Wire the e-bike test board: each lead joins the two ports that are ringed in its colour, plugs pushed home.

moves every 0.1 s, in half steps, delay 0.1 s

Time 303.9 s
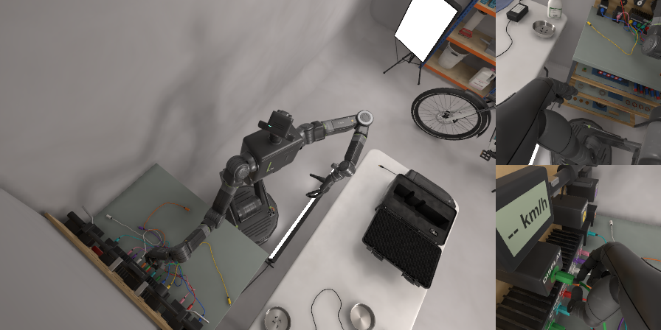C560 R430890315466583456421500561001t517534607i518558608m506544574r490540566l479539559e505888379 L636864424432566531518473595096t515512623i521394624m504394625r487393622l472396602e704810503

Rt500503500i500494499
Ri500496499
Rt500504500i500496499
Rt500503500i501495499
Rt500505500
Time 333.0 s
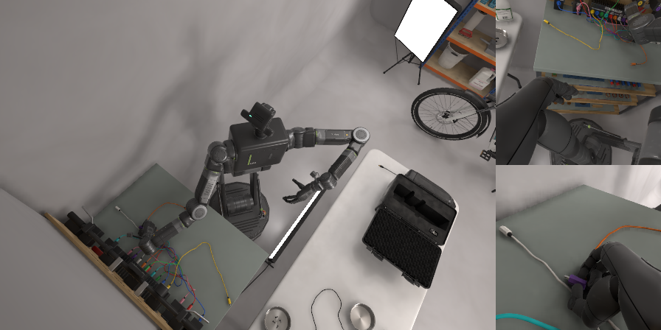C560 R402929372449585515529500596000t519537606i518561608m507544568r490540560l479540555e480876386 L606864416443566549543473586096t515512623i521394624m504394625r487393622l472396602e692810473

R498474501t504529476m500500497r500501497l500501498
R500454503500496500500
R497436505500492500500
R494424508500482500500i508469475m500501498r500501499l500501498
R485418510498468501500e539518503
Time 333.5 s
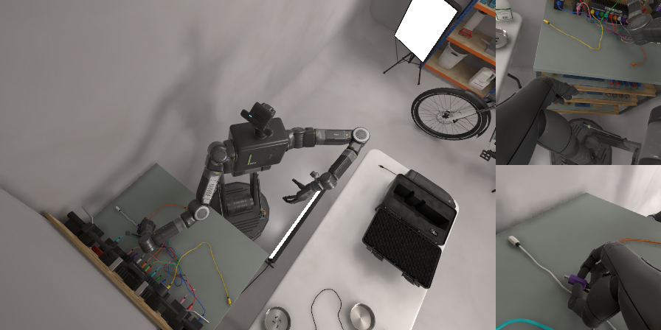C560 R402919372449585513525500597000t519538606i518561608m507544565r490541557l479541552e483877385 L606864416443566549543473586096t515512623i521394624m504394625r487393622l472396602e692810473

R482422513500454500500e543526510
R478426517500446500500r499501499
R470432518501442502500
R462438517501438502500
R455446515501438502500
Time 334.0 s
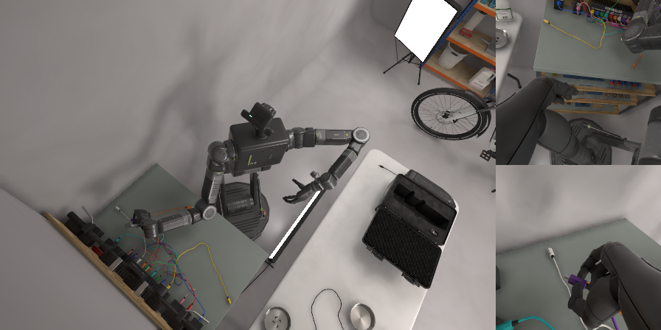C560 R396900374448585490481501598000t519538606i518561608m507545563r490542556l478542551e492883389 L606864416443566549543473586096t515512623i521394624m504394625r487393622l472396602e692810473

R448452513501436502500
R443458507500438500500
R436464500500442500500
R433472489500450500500
R429480476501458502500e433488518
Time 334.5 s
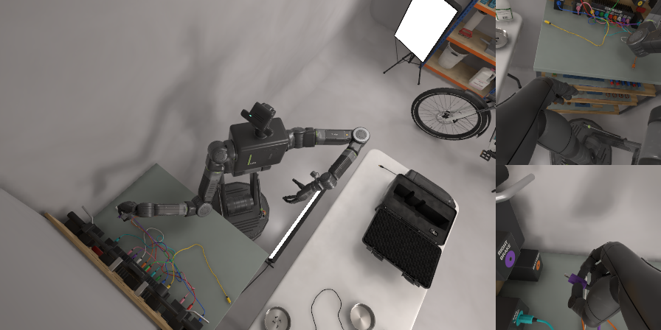C560 R382890375460585465434500575000t519539606i518561608m507545563r490542556l478542551e486887394 L606864416443566549543473586096t515512623i521394624m504394625r487393622l472396602e692810473

R434488467498470501500
R445494463498482501500
R459498464500492500500
R471500470
R482500479
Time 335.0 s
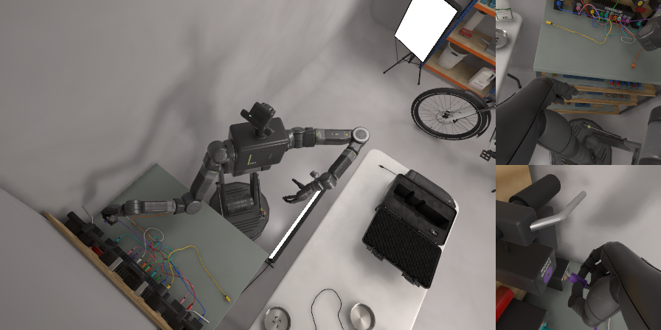C560 R368888366467585458421500561000t519539605i518561608m507545563r490542556l478542551e472882396 L606864416443566549543473586096t515512623i521394624m504394625r487393622l472396602e692810473

hold
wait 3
Rt503526478r500501500
R503496500
hold
hold
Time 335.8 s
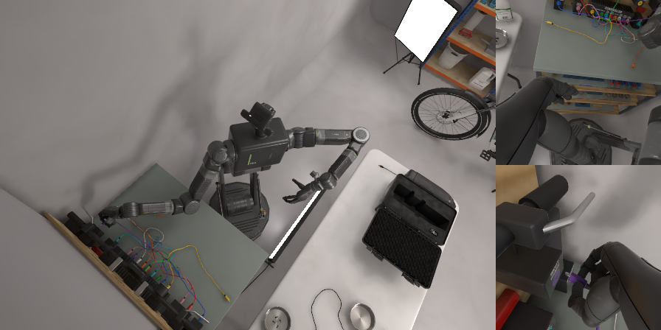C560 R366888364467585458421500562000t519539605i518561608m507545563r490543556l478542551e470880395 L606864416443566549543473586096t515512623i521394624m504394625r487393622l472396602e692810473

hold
R502500499502492496500
R500502494505484493500
R500504494506480492500
R500504494508482493500
R498502494505488496500
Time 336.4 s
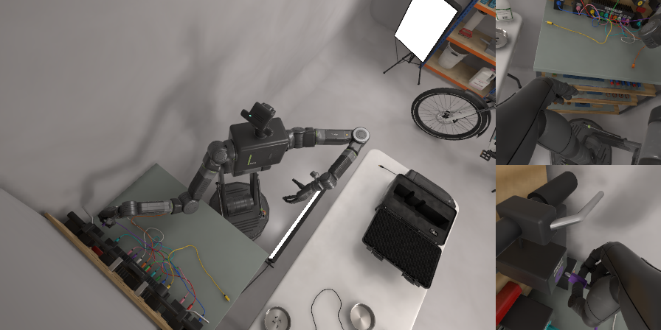C560 R367889363474587458416501555000t519539605i518561608m507545563r490543556l478542551e468879395 L606864416443566549543473586096t515512623i521394624m504394625r487393622l472396602e692810473

R498498494
R498498494
R498498494
R498498494
R498496494
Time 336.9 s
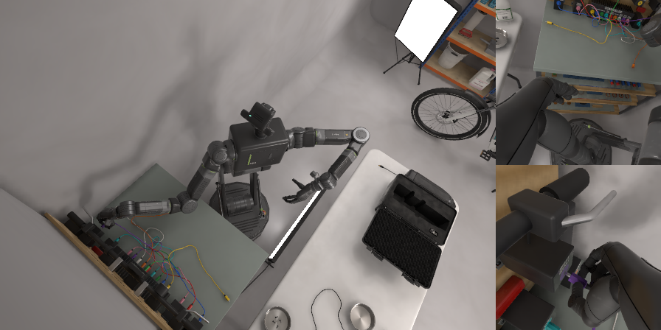C560 R366890362478588458414502550000t519539605i518561608m507545563r490543556l478542551e467878396 L606864416443566549543473586096t515512623i521394624m504394625r487393622l472396602e692810473

R496496495
R498494494
hold
hold
R498490494497500503500
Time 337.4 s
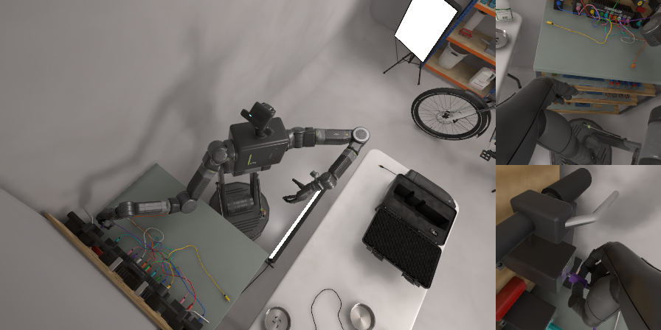C560 R365890361478588458414502550000t519539605i518561608m507545563r490543556l478542551e466877395 L606864416443566549543473586096t515512623i521394624m504394625r487393622l472396602e692810473

R498486491493504504500
R495484485491508505500
R493484482494510505500t504526479i508468474
R494484481498508504500
R493484480498508504500
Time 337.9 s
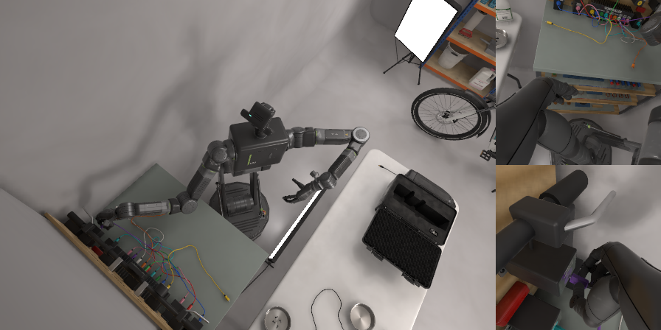C560 R365889360474586456416503555000t517540605i518562608m507545563r490543556l478542551e467877394 L606864416443566549543473586096t515512623i521394624m504394625r487393622l472396602e692810473

R493484480t506526478
R493484480498502501500
R496484483
R496484483500500503500
hold
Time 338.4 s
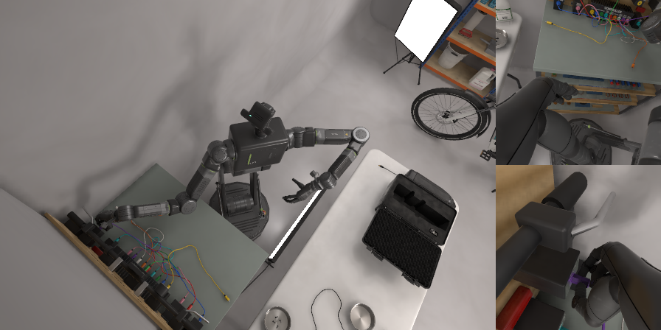C560 R364889358473586457419504559000t515541604i517563609m507545563r490543556l478542551e466875393 L606864416443566549543474586096t515512623i521394624m504394625r487393622l472396602e692810473

hold
R494486484
R494486484498498504500
R493488482
hold
R491488484500498503500
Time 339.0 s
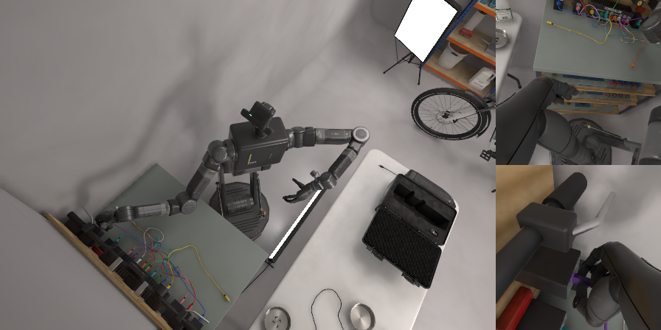C560 R364888358472586457420503560000t513542604i517564609m507545563r490543556l478542551e466874393 L606864416443566548543474586096t515512623i521394624m504394625r487393622l472396602e692810473

hold
hold
R498492491t507519486i506472482
R503496500t503507496i502489496
R504498502t500499500i500500501
R506498500i500502500
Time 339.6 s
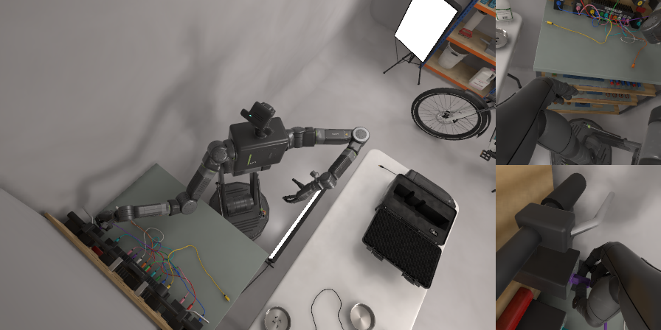C560 R364888358471585457420503560000t514541605i517564609m507545563r490543556l478542551e466875393 L606864416443566549543473586096t515512623i521394624m504394625r487393622l472396602e692810473

R506498500t499498500
R505498503t500498500i500502499
R511494509t499496500i499503499
R514488517
R519482528
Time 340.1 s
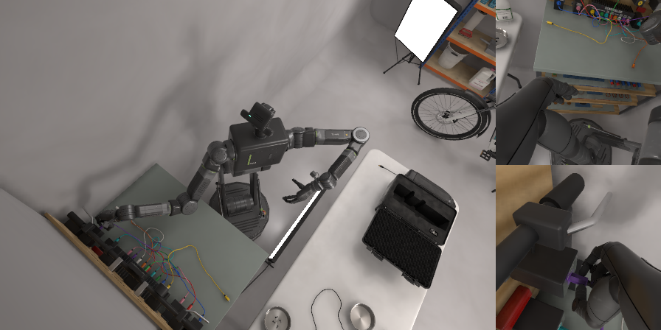C560 R365888359471586457419503559004t513537604i517569609m507545563r490543556l478542551e467876393 L606864416443566549543473586096t515512623i521394624m504394625r487393622l472396602e692810473

R523478539t502494501i500498499m500499505r500498503l500499504
R524476543t504494501i501496499m500498507r500497504l500499503
R524478543t504495502i501495500m500498508r500498506l501498506
R518486527i500497500m500500506l500500503
Rm500501504l500500503
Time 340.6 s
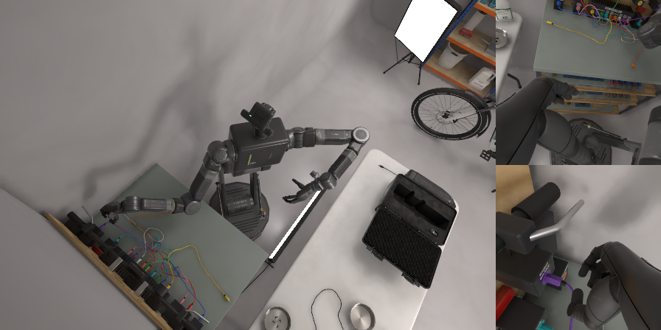C560 R370883369471585457419503559008t516531606i518565608m507543571r490540561l478540556e471880394 L606864416443566549543473586096t515512623i521394624m504394625r487393622l472396602e692810473

Rt501499500r500500502l500500502
Rr500500502
R500498500r500500502
Rm500500501r500500502l501500501
R503496503
R513496518500502500500
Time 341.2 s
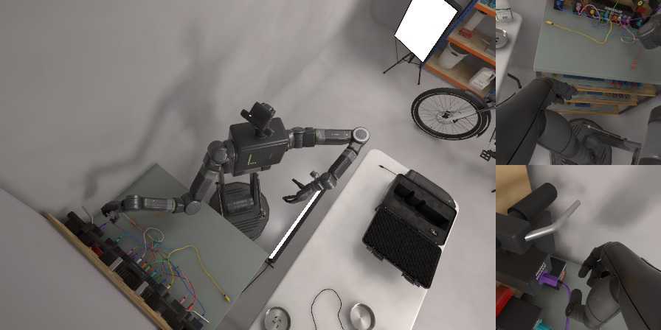C560 R371883369471586457419503559010t518530606i517565608m507544574r490540565l478540558e471880395 L606864416443566549543473586096t515512623i521394624m504394625r487393622l472396602e692810473

R522500534500508500500l500499501
R521506543499520498500e519516507
R514514541497534497500e516510500
R510524536497546497500e515502493
R505530533496552498500e514496488
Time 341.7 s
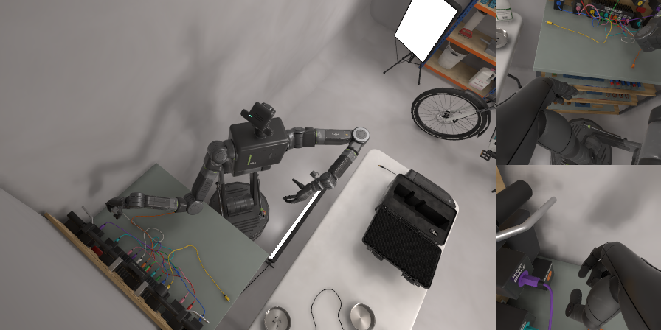C560 R374884377467585460428504569010t518530606i517565608m507544574r490540566l478539560e475883395 L606864416443566549543473586096t515512623i521394624m504394625r487393622l472396602e692810473

R501534528496556498500e505490488
R498540528495560497500
R497546527496562498500
R494546526494562500500
R493550522494560500500
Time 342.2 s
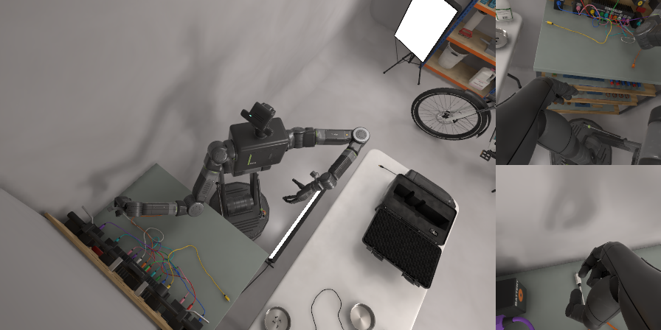C560 R373894386452585477470509595010t518530606i517565608m507544574r490540566l478539560e475880392 L606864416443566549543473586096t515512623i521394624m504394625r487393622l472396602e692810473

R491552521493560501500
R493554517494558502500
R492554515494552502500
R494552511496544501500
R497548508496536501500
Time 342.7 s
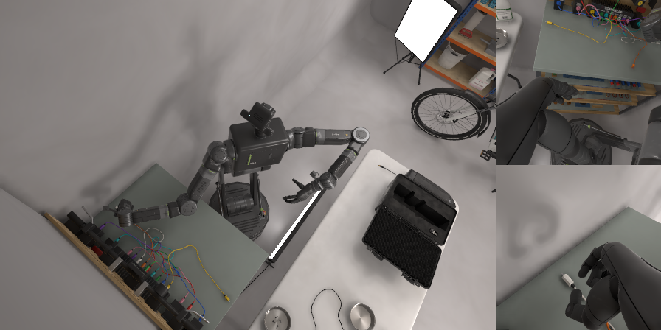C560 R371909391445584500520513597010t518530606i517565608m507544574r490540566l478539560e466873391 L606864416443566549543473586096t515512623i521394624m504394625r487393622l472396602e692810473

R500538506497522500500
R501528504498510501500
R501514502
hold
hold
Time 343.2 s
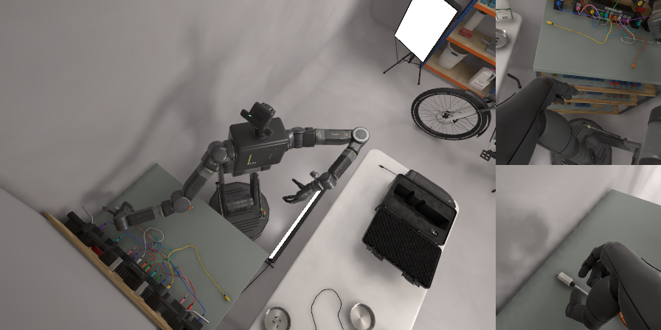C560 R370918393445583508537515592010t518530606i517565608m507544574r490540566l478539560e459870394 L606864416443566549543473586096t515512623i521394624m504394625r487393622l472396602e692810473

hold
hold
R492504509
R484514519
R480524525499500498500
R480530525
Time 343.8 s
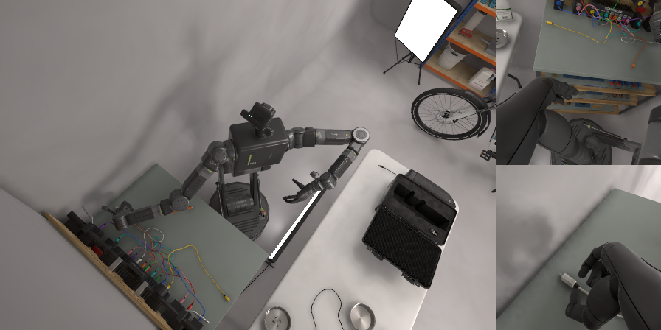C560 R368920395445583508537515592010t518530606i517565608m507544574r490540566l478539560e457870395 L606864416443566549543473586096t515512623i521394624m504394625r487393622l472396602e692810473

R484532519
R492530512
R498524504
R501516502
hold
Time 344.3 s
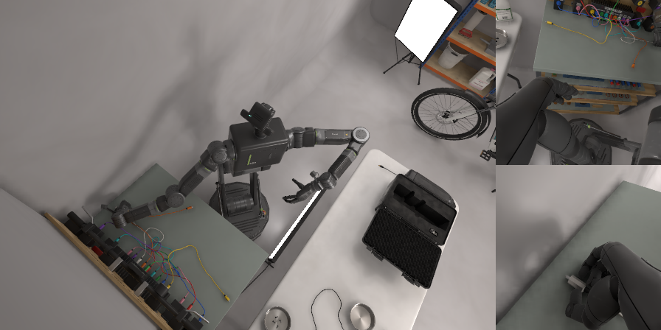C560 R364928399446584507537516592010t518530606i517565608m507544574r490540566l478539560e452869400 L606864416443566549543473586096t515512623i521394624m504394625r487393622l472396602e692810473

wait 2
Rt500502500i500497500
Rt500505500i501495500
hold
Ri501495500
Rt501502498i501495497
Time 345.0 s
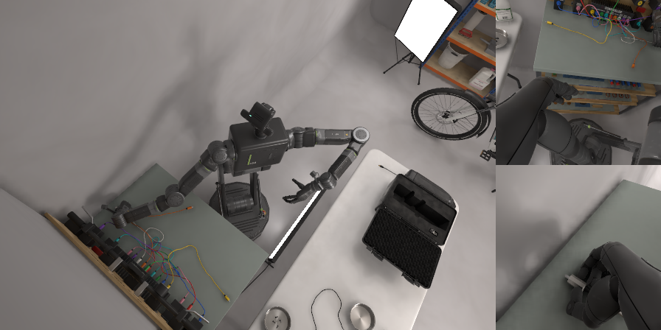C560 R365929399446584507537516592004t518533606i518561608m507544574r490540566l478539560e451868400 L606864416443566549543473586096t515512623i521394624m504394625r487393622l472396602e692810473

Rt502515492i503484490m500500497r500500498l501501498
Rt504526483i506476481r500500497
Rt504529480i506474479m500500497l501500497
Rt504529478i506473478m500500497r500500497l501500497
Rt505531476i507473478m500500497r500500497
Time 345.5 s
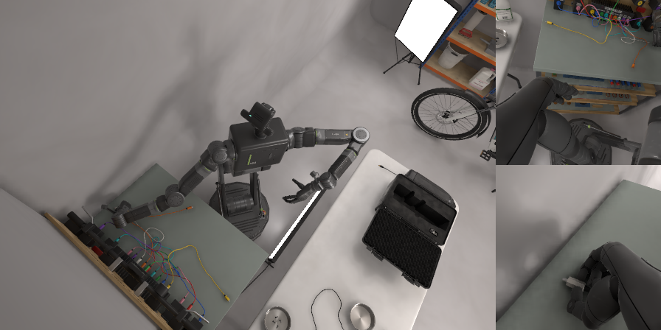C560 R365929399446584507537516592002t518534606i518558607m507544571r490540563l479540557e451868400 L606864416443566549543473586096t515512623i521394624m504394625r487393622l472396602e692810473

Rm500500497l500500498
Ri507472477m500500497r500500497l500500498
hold
Rm500500497r500501497l500501498
R501494502
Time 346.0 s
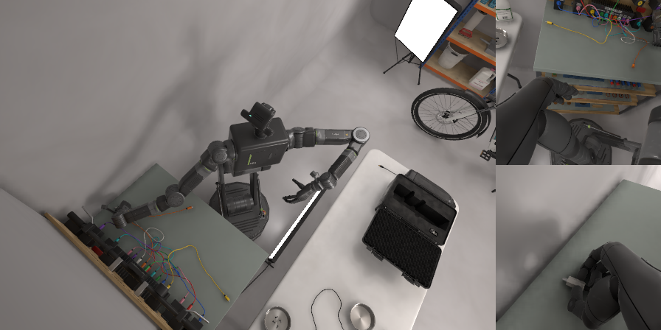C560 R365929399446584507537516592001t518535607i518559608m507544567r490540559l479540554e451868400 L606864416443566549543473586096t515512623i521394624m504394625r487393622l472396602e692810473

R503480500t505529475m500500497r500501498l500501498
R507460502500498500500t505528476i507473478m500501498r500501498
R518440506502492499500t504525480i506475482m500501497l500501498
R532426507503486500500t503521484i505478486r500501498l500501498
R549418505503480500500t501518487i504482489m500501498
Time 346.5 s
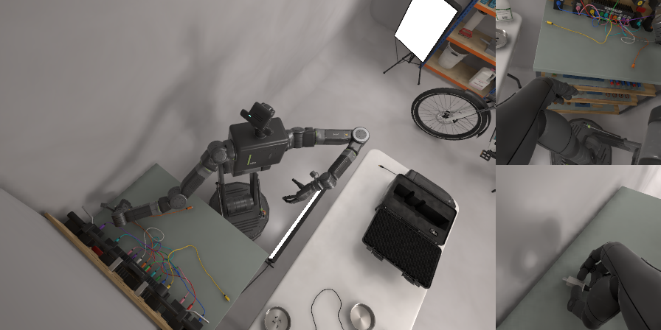C560 R366922399447584506535516592002t519535607i518559608m507545563r490541556l478541551e457871398 L605864416443566549543473586096t515512623i521394624m504394625r487393622l472396602e692810473

R561420497503472500500t502521485i505480486r499501499l500501499
R568428484504466499500t502524482i505477483r499502500l500501500
R569438470506464500500t503526479i506475480m500500501e581526480
R565448459506462500500t504529476i507473477
R566456451506462500500t504530475i507472475l501499501
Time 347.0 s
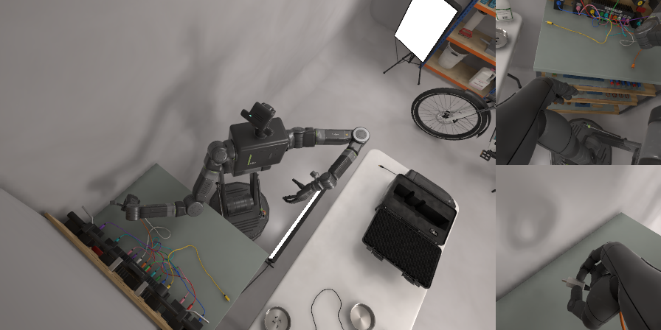C560 R381904396447584495511513599002t518535607i518559609m507546561r490543555l478543550e477881392 L606864416443566549543473586096t515512623i521394624m504394625r487393622l472396602e692810473

R569464445506462500500t504529475
R575468437506462500500t504527479i507473478
R579472432504464502500t503524482i506475480
R580476431504466502500t503525481i507473477
R580480431504466502500t503522484i506475480l500501500
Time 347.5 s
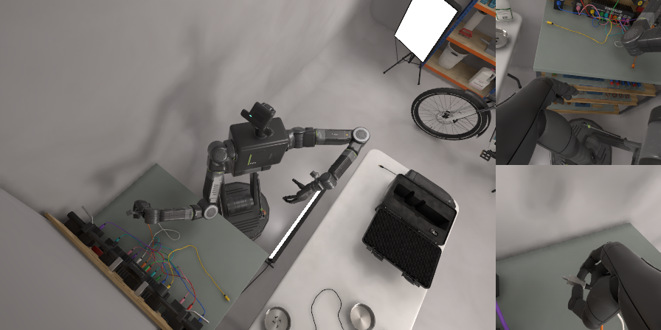C560 R399894381450585481477508597001t518537605i518559609m507546562r490544556l478542551e496885390 L606864416443566549543473586096t515512623i521394624m504394625r487393622l472396602e692810473

R579482429504468502500t503521486i506476483m500500498r500501498l500501499
R580484428503468500500t502517490i504480487
R580486428503472500500t501515491i504482489m500500499r500500499
R580488428501474502500i504482489m500500501e549502508
R579488429501476502500e530510516
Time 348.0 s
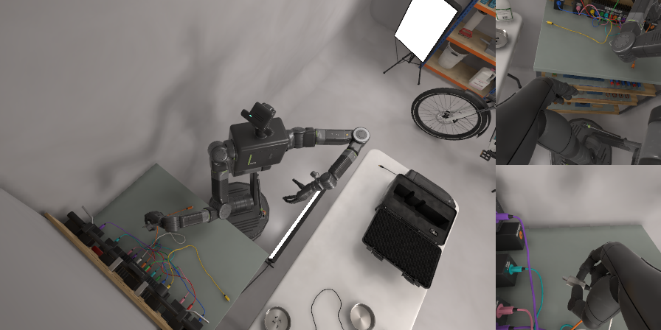C560 R420890362456585471451505587001t518536606i518558609m507545560r490544554l478543550e513886391 L606864416443566549543473586096t515512623i521394624m504394625r487393622l472396602e692810473

R579490429501476502500t502518490i504481488m500500502r500500501l500499501e513516521
R578490425501476502500e503512516
R576492423501478502500t503521487i505478485e494510511
R574492423503480500500t503524483i506476481e499498498
R571494417503482500500t504527481i507474478l501500500e509486487
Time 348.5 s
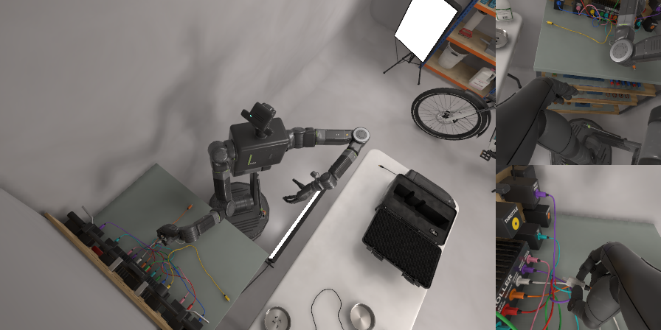C560 R441887343461585463434502575001t518535607i518558610m507545563r490544555l477542550e517888395 L606864416443566549543473586096t515512623i521394624m504394625r487393622l472396602e692810473

R566494414500484500500t504529478i507472475e500482479
R561494408500484500500t504526481i507474478m500500499e496476471
R548496406500486500500t503523484i506477482m500500498r500501499l500501499e499466462
R538498404500488500500t502521486i505478484m500500499r500500499e502454453
R525498404500490500500t503524483i506476481
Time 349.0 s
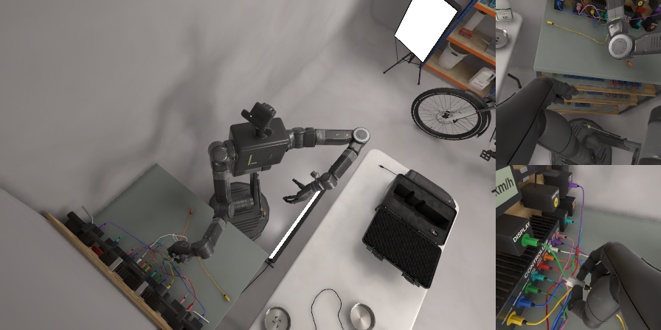C560 R458887320466585460424500565001t518536607i518558610m507546562r490544555l478542550e517883389 L606864416443566549543473586096t515512623i521394624m504394625r487393622l472396602e692810473

R512498410t504527480i507473478m500500501r500499500l501499501
R497498423499496498500t504529477i507471475r500500501
R486500438t505531474i508469471
R482502455
R482502470
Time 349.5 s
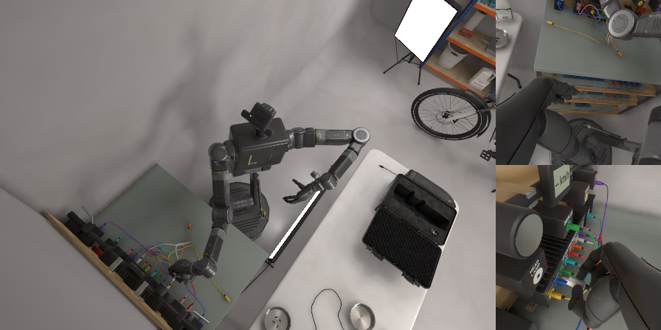C560 R460887299468585459421500561000t517537606i518559610m507545562r490543555l478542550e514869377 L606864415443566549543473586096t515512623i521394624m504394625r487393622l472396602e692810473

R487500482t505528476i508468472
Rt504525480i507470476m500500499r500500499l500501499
Rt503521484i506473480m500501498r499501498
Rt503518488i505476485
Rt502514491i504480488
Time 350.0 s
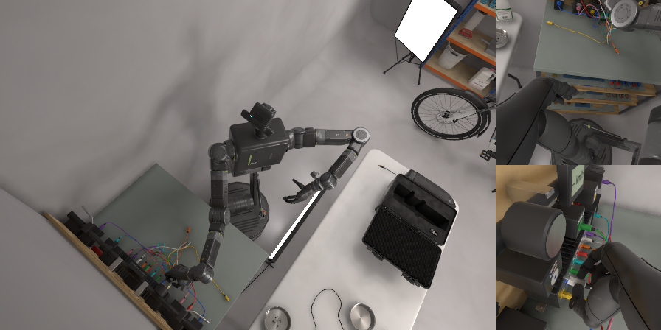C560 R458888294468585458421500561000t517538606i518560610m507546561r490544555l478542550e511864373 L606864416443566549543473586096t515512623i521394624m504394625r487393622l472396602e692810473

Rt502515490m500499501r500499500
hold
R498496501
R496496501i504480487m500500501r500500501l500499501
hold
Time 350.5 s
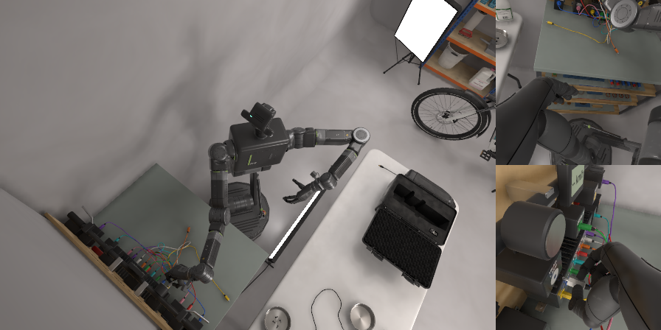C560 R458888294468585458421500561001t517537607i518559610m507545561r490543555l478543550e511864374 L606864416443566549543473586096t515512623i521394624m504394625r487393622l472396602e692810473

hold
hold
hold
hold
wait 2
R497504497505504496500
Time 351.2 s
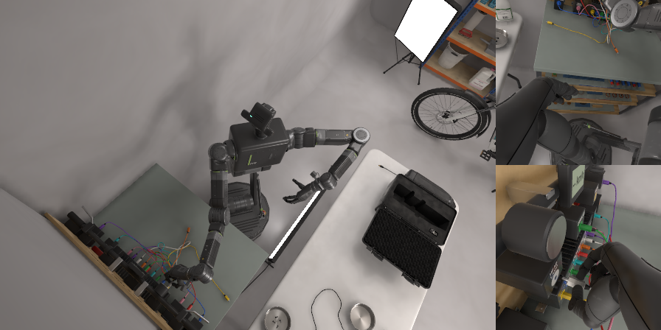C560 R458887294468585458421500561001t517536607i519559610m507545562r490543556l477542550e511864373 L606864416443566549543473586096t515512623i521394624m504394625r487393622l472396602e692810473

R493508492510506494500
R492504491509506495500
R495500494503502497500
R495498497
R495498497
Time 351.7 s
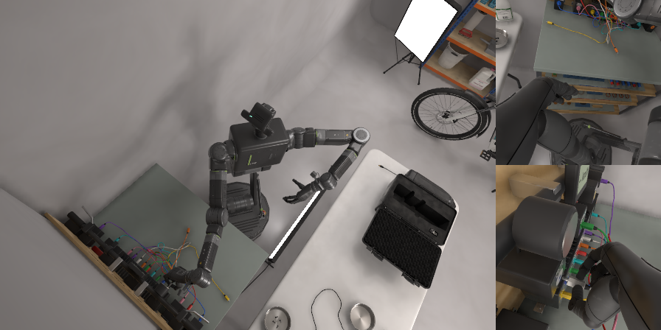C560 R457889292469588464423500564001t517536607i519559610m507545562r490543556l477542550e508858370 L606864415443566549543473586096t515512623i521394624m504394625r487393622l472396602e692810473

R495496497
R496496495
R495498497
R495498497t503518489i504479486m500500501l501500500
Rt503521486i505476483
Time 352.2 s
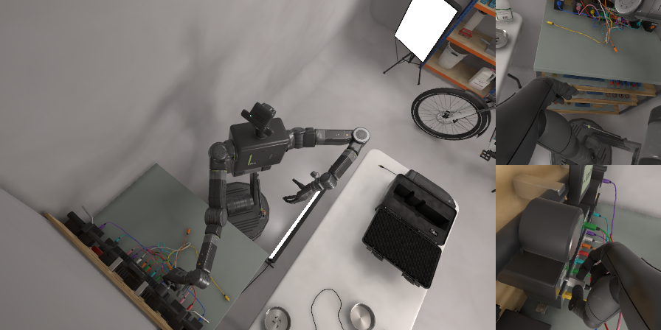C560 R456889291470588463423500564001t517536607i519559610m507545562r490543556l477542550e506856369 L606864416443566549543473586096t515512623i521394624m504394625r487393622l472396602e692810473

R496496498t504524483i506474480
Rt505527480i507472477
R496498498t506529477i508470473
Rt506531474i508468470
hold
